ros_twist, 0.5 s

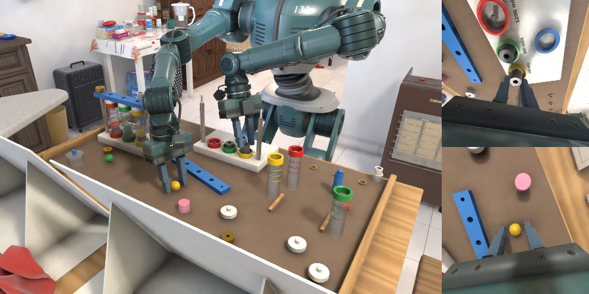R 617 -26 32, 5 17 -98, 97 -26 0, 38. L 412 54 79, 18 30 -94, -87 50 0, 23. Base. Camera 1152 466 526, -73 -49 -48, -55 83 0

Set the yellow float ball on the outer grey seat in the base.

right_twist: {linear: {x: -0.001, y: 0.001, z: -0.005}, angular: {x: 0.00, y: 0.00, z: 0.00}}
right_gripper: {position: 0.018}
left_twist: {linear: {x: 0.000, y: 0.001, z: -0.022}, angular: {x: 0.00, y: 0.00, z: 0.00}}
left_gripper: {position: 0.038}
cmd_vel: {linear: {x: 0.000, y: 0.000}, angular: {z: 0.000}}
